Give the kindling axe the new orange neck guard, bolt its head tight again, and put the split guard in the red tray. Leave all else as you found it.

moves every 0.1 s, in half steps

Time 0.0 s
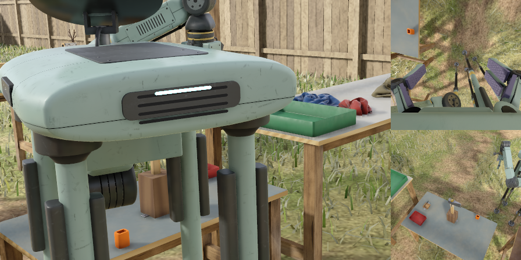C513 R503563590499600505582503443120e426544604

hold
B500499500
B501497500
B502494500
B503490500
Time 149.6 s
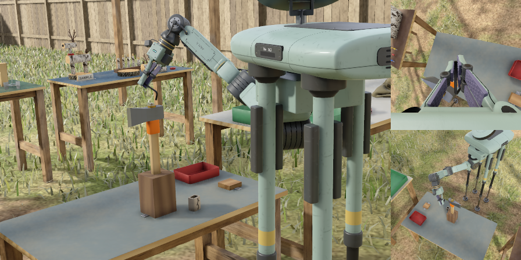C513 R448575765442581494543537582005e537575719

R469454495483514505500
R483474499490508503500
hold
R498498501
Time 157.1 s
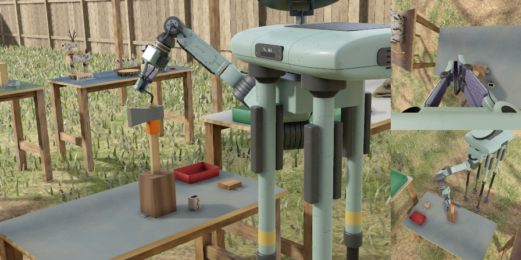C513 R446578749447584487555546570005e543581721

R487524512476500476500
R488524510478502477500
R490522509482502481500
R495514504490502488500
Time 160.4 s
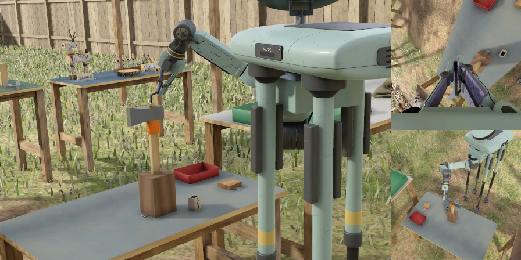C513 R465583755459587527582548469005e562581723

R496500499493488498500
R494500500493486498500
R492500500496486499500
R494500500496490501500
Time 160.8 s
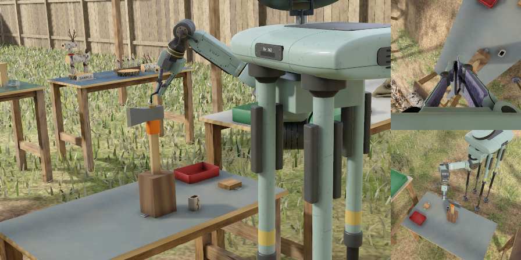C513 R464583755459588522584546473005e561581723

R498500499496494501500
R500500500496498501500
R500498500494500502500
R500496500494500502500
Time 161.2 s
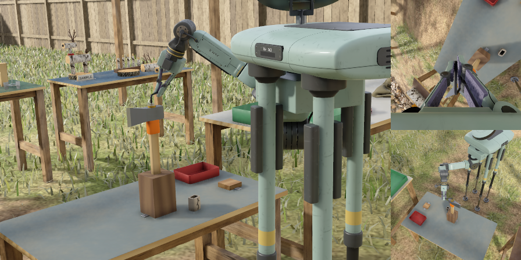C513 R464583756457589519585546475005e560581723

R500494500
R499492498500500500500
R499488498502500499500
R499490498504500499500
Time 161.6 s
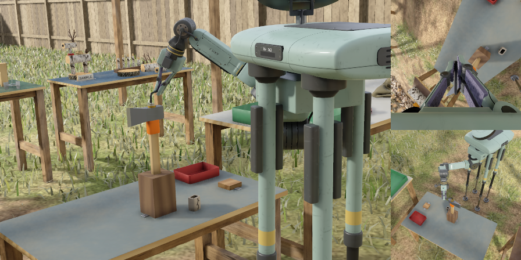C513 R464582755457589517585546474005e559580723

R499492498506500498500
hold
R500498500
hold
hold
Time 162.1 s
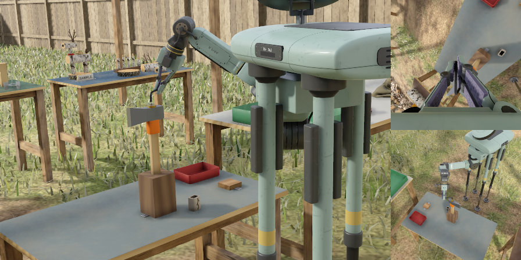C513 R464580755458589520585546476005e559579723

R498498501502496499500
R494496500504492499500
R487494498506482500500
R480492498510470499500e479502500
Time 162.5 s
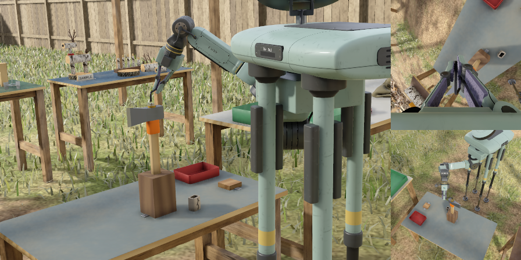C513 R462580755457588519587546482005e559579723

R474488497514460498500
R468486497516454497500
R468484497516452497500
R470488497516452497500
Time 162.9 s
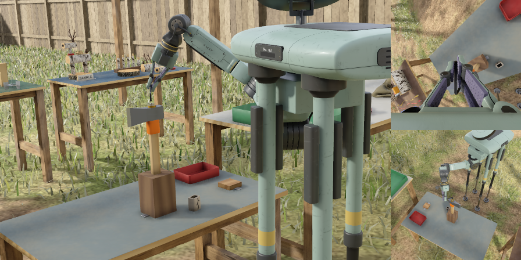C513 R456577755454587514588545514005e553578722

R475490493515456500500
R478490490514458504500
R479488486512456507500
R478490484513456509500
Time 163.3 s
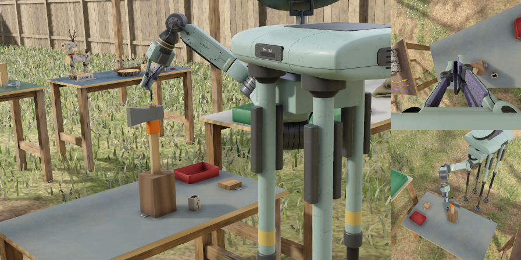C513 R452575753449586507578543545005e550577722

R478490482513452509500
R480492481513454509500
R483494484511462507500
R486500490507472504500
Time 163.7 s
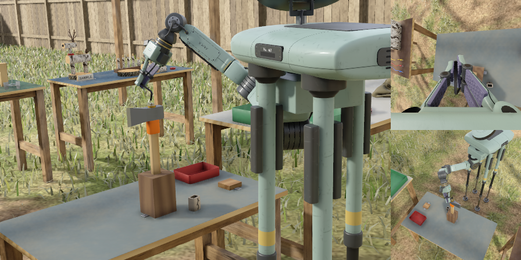C513 R447573749443582498558542570005e547578722

R492506494505484503500
R497510497
R501508502
R502506499500500500500
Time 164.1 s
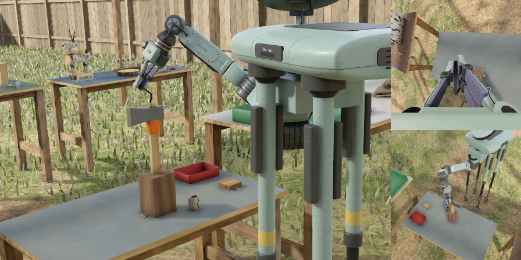C513 R446575748442582496552541575005e547580722

hold
R501504498
R502504499
R503504497
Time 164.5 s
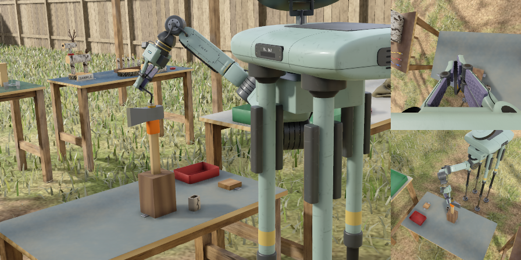C513 R447575748442582496552541575005e547580722

R503504497
R501504498498500499500
R497510503491498490500
R490518507482498481500
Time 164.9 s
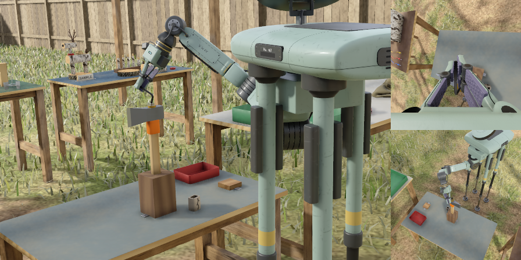C513 R447576748444583493552541574005e546580722

R486524510477500473500
R486524510478502475500
R489524512478502477500
R490522509482500481500
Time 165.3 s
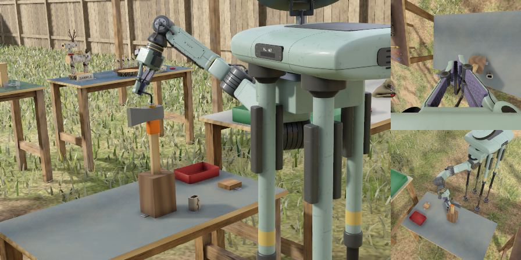C513 R444581750459589479560544567005e531572716

R493514504490500486500
hold
R501500502500502500500
hold
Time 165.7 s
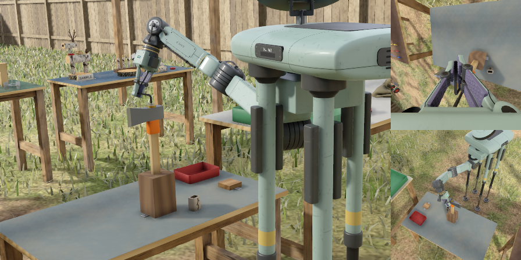C513 R444583751465590475562543565005e524569712

hold
hold
R501498502500506500500
R504498505499512498500
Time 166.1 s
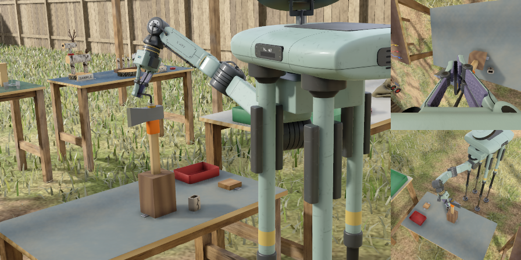C513 R444583751464590475563543564005e525569712

R509498510500520500500
R514498512500528500500
R519500513500532500500
R519500513500534500500
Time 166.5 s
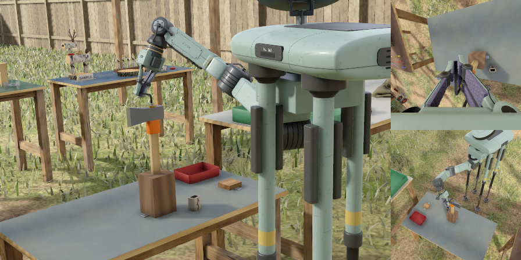C513 R446582753461590480571543556005e532572716

R521500513498536501500e542522521
R522500512498538499500e541520517
R524500511498538499500e540516515
R526500509498536499500e539510513
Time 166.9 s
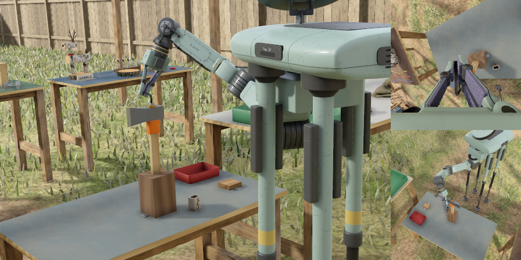C513 R450583755457590491583543536005e540576720

R525500507498536499500e535512510
R526498505498536499500
R526498505498536499500
R528498502497536497500
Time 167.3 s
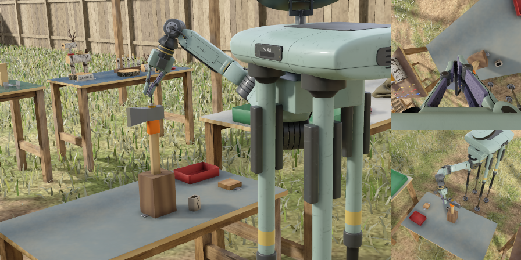C513 R453583756455590499588544520006e548578722

R523500501497530497500
R518498499498522499500
R512498498496514499500
hold
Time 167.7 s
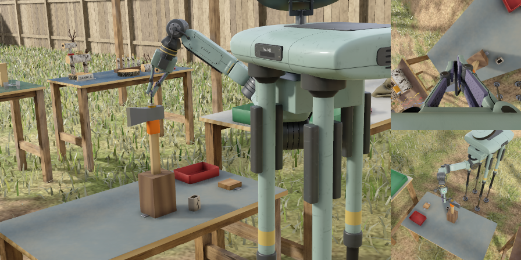C513 R457583757456590506590544505006e552579722

hold
R514498498495512497500
R518498497495518497500
R516498497495516497500
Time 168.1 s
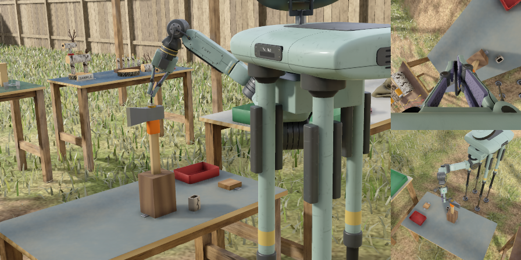C513 R457583757457590508590543501006e553579723

R511498497
hold
hold
R513498494496512499500
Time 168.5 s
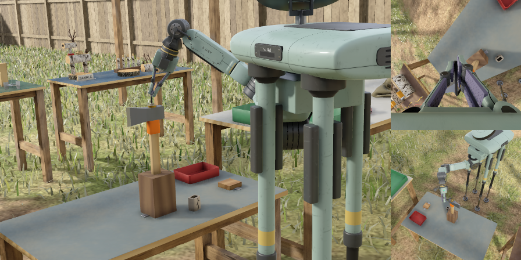C513 R458583757457590509590543498006e553579723

R517498495494518500500
R515498493493516498500
hold
hold
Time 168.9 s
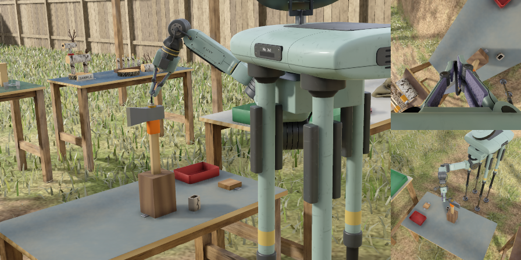C513 R459583757458590511590543491006e555578723

R515500493496508499500
R519500494498512499500
R519500494497512497500
hold
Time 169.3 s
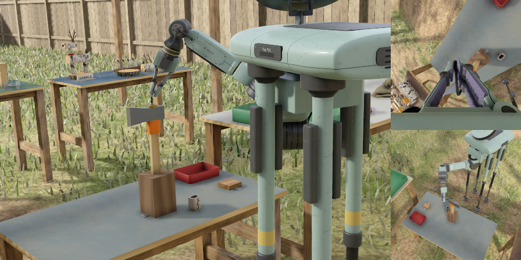C513 R460583757458590513589544488007e556579723

R515500493
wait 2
R513500494494498495500
R509500495496490495500
R505500494496486495500
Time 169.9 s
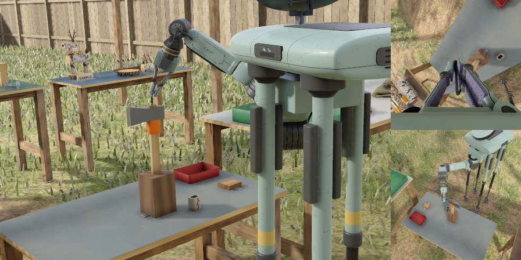C513 R460583757458590511590543491006e555578723

R501500496495486497500
R496500495495486497500
R494500495498486499500
R493500496498484499500
